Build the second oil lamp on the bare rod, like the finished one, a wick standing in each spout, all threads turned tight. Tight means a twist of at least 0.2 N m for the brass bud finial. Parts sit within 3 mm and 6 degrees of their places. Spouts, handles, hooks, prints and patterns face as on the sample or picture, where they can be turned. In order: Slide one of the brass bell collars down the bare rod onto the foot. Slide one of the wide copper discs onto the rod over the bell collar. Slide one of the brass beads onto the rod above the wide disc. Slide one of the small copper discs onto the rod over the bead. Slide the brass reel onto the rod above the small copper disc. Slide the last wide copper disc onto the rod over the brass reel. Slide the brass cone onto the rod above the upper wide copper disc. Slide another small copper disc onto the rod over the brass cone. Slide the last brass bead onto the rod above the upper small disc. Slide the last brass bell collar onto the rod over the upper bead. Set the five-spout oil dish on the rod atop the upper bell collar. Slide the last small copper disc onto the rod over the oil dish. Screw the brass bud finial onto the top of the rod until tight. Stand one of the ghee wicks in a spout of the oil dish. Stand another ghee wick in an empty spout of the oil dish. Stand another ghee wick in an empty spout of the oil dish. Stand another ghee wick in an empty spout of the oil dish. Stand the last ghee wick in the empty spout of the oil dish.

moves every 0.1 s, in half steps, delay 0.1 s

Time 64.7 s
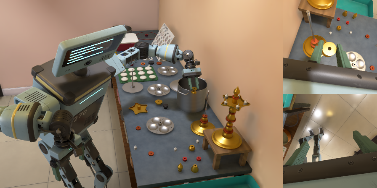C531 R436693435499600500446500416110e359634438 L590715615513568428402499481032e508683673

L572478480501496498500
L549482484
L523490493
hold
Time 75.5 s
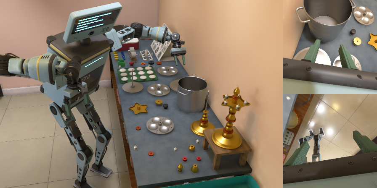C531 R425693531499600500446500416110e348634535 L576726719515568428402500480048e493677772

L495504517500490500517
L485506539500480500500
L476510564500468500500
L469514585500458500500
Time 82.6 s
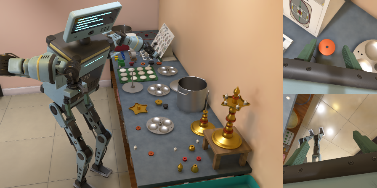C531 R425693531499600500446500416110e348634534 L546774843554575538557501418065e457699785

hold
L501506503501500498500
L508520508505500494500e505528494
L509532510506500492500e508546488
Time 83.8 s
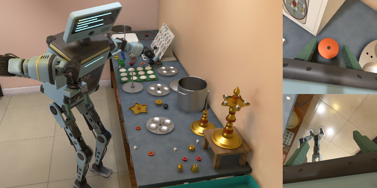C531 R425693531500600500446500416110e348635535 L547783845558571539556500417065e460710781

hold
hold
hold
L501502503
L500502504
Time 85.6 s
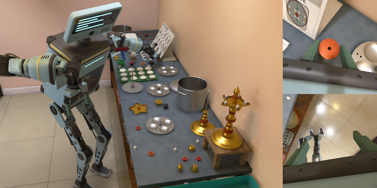C531 R425693531499600500446500416110e348635534 L548772841558571539555500417051e455702785

L520442410501512498500
L521446409500514500500
L523442405498514499500
L520444406498514499500
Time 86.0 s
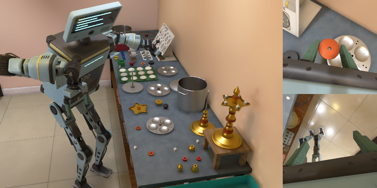C531 R425693531499600500446500416110e348634534 L553757820562571533546500411051e445696787

L522444407500514500500e495492502
L522444407500514500500e499494502
L523444405498514499500e505490502
L522444407498514499500e514490502
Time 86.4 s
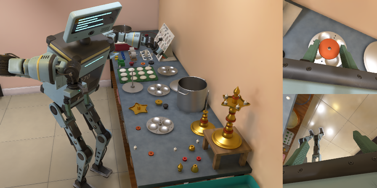C531 R425693531499600500446500416110e348635534 L557744800565571526537500407051e445694788

L522444407500514500500e519492502
L520444406500514500500
L520444406500514500500
L522444407500514500500
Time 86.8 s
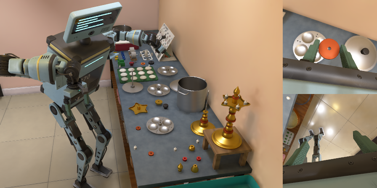C531 R425693531499600500446500416110e348635534 L561732779568571519526500404051e450691788

L522444407498512499500
L519444408498512499500e549494493
L519444408500514500500
L522444407500514500500
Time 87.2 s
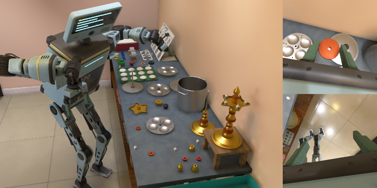C531 R425693531499600500446500416110e348635534 L565720758569571512517500401051e461689787

L522450402500514500500
L520454402500514500500
L521460398500516500500
L522466396500516500500
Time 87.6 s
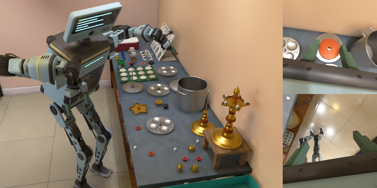C531 R425693531499600500446500416110e348635534 L570709736570571504506500400051e475684782

L522474396500514500500
L521482393498516499500
L522490392500516500500
L522496392501516498500
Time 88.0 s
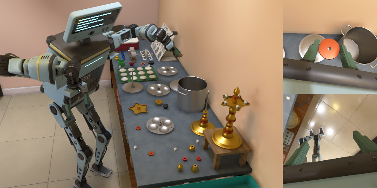C531 R425693531499600500446500416110e348635534 L575704713570571495494500400051e491679774

L522500392501516498500
L522504392500516500500
L521506393500516500500e560480439
L521506393498516499500e554478437
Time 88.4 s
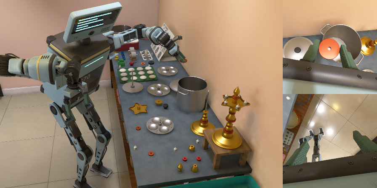C531 R425693531499600500446500416110e348635534 L579705692569571489483501401051e503677764

L521506393498516499500e553480430
L519510393500516500500
L520506391501516498500
L520506391501516498500
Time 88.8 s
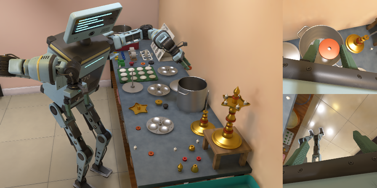C531 R425693531499600500446500416110e348635535 L584707665567571479470500405051e517672744

L519508393498516499500
L521508393498516499500
L521508393501516498500
L521506393501516498500e521494409
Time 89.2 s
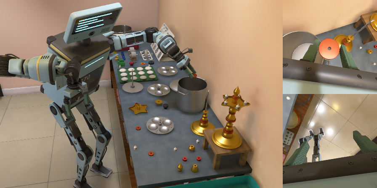C531 R425693531499600500446500416110e348635535 L589709641564571471459500409051e524672725

L520506395500514500500
L519506397500514500500
L517508413500514500500
L512504438498510499500
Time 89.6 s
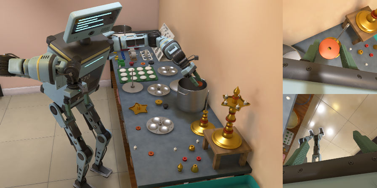C531 R425693531499600500446500416110e348635534 L593711617560572464448501414051e526672705

L507500464
hold
L501498498500502500500
hold
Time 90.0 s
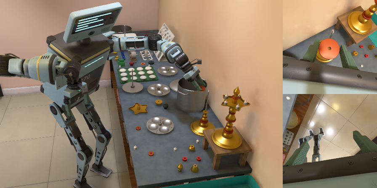C531 R425693531499600500446500416110e348635534 L594711611559571462446500416051e526673700

hold
L499500502
L503490499499500497500
L510474493498500495500
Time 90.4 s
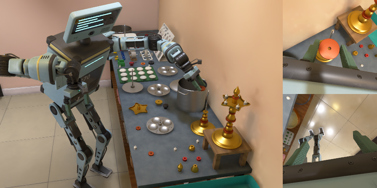C531 R425693531499600500446500416110e348635534 L594711611559571462445500416051e526673700

L520468485498500495500
L533476475497498497500
L539488471497498497500
L535498476497500497500
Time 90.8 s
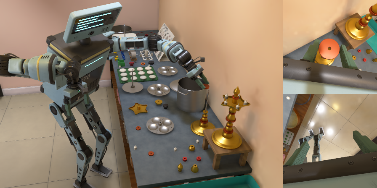C531 R425693531499600500446500416110e348635534 L600706606561569461446500416051e526672695

L524502486
L511504496499500497500
L503506499
L500510500
